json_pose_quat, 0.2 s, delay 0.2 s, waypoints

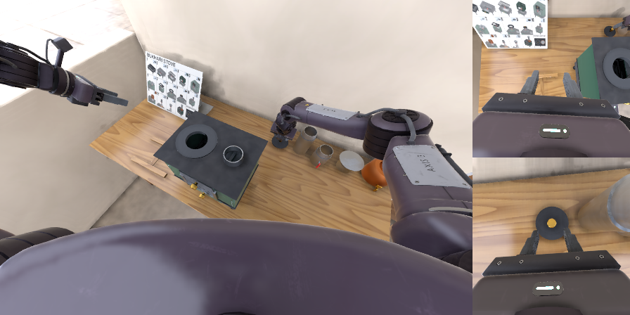R 648 -212 89, 37 -18 -91, -43 -90 0, 51. L 536 416 399, 51 -35 -79, -55 -83 1, 50. Base. Camera 123 5 754, 50 2 -87, 4 -100 0
{"right": {"position": [0.648, -0.212, 0.089], "rotation": [0.047, 0.954, -0.217, 0.202], "gripper": 0.051}, "left": {"position": [0.536, 0.416, 0.399], "rotation": [0.098, 0.905, -0.272, 0.312], "gripper": 0.050}, "base": [0.000, 0.000, 0.000]}

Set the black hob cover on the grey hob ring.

{"right": {"position": [0.653, -0.215, 0.073], "rotation": [0.044, 0.956, -0.209, 0.203]}, "left": {"position": [0.536, 0.417, 0.399], "rotation": [0.095, 0.907, -0.269, 0.309]}, "base": [0.000, -0.001, 0.000]}
